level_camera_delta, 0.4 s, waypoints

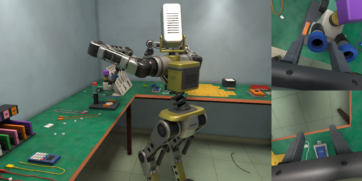R 115 268 1699, 0 100 0, -98 0 20, 48. L -163 286 1465, -50 86 11, 7 -9 99, 48. Base. Camera 540, 0 26 97, 100 1 0

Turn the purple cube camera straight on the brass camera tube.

R500501499500500500500 L510484498500500501500 B500500500
